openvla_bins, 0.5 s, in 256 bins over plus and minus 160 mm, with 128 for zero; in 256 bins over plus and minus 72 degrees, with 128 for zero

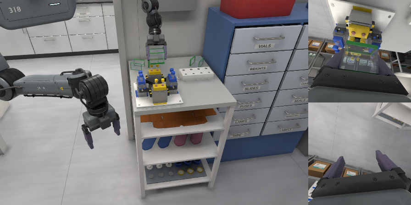R -179 125 760, 1 81 59, 79 -37 49, 94. L 16 -248 1174, 8 100 1, 99 -8 9, 83. Base. Camera 679, -1 -81 -59

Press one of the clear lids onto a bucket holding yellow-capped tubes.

128 128 128 128 128 128 255 120 157 150 123 126 125 199 128 128 128
